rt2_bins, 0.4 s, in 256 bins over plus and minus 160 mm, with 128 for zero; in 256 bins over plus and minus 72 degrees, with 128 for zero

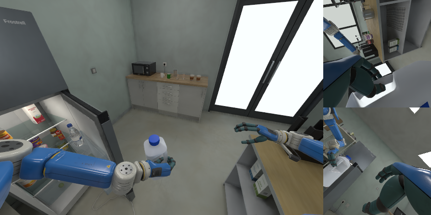R 499 -468 1179, 35 72 -60, 26 54 80, 72, tips 15 3 124, 21 91 125, 4 90 125. L 449 -65 1112, 81 -30 -50, 34 94 0, 14, tips 15 -32 124, 21 -61 125, 5 -61 125. Base. Head -6 32. Camera 141 -19 1603, 85 -8 -52, -10 -100 -1

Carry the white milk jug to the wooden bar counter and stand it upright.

0 128 129 128 128 128 128 62 128 128 128 128 128 128 128 128 128 128 129 128 128 128 128 254 128 128 128 128 128 128 128 128 128 129 127 125 128 128
